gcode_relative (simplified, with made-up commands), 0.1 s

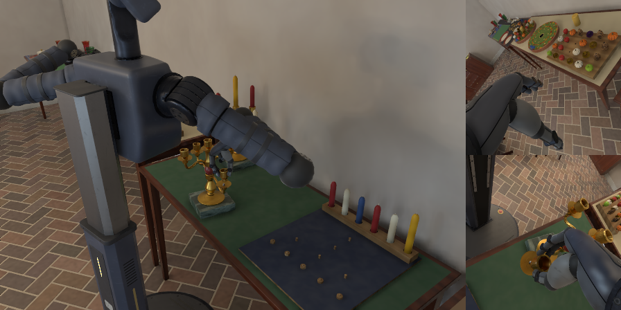R 281 -134 232, 5 -17 -98, -25 95 -18, 24, tips 15 27 124, 24 66 125, 6 66 125, -10 43 56, -22 41 51. L 200 579 423, 0 0 -100, -62 -78 0, 96, tips 15 12 123, 21 -106 124, 4 -106 125, -13 -107 122, -28 -104 102. Camera -570 -929 889, 67 59 -45, 65 -76 -3

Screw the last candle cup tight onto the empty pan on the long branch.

T1 G91 G1 X0.0 Y0.0 Z0.0 A0.0 B0.0 C0.0 S9.4
